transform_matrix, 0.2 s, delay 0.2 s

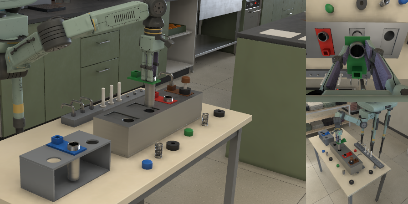R 733 211 249, 0 0 -100, 0 -100 0, 35. Base. Camera 1713 -1282 753, -51 80 -32, 83 56 5
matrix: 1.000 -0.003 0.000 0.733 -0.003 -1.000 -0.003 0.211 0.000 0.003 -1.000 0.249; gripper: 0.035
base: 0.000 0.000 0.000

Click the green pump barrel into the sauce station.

matrix: 1.000 -0.002 0.009 0.734 -0.003 -1.000 0.011 0.210 0.009 -0.011 -1.000 0.228; gripper: 0.000
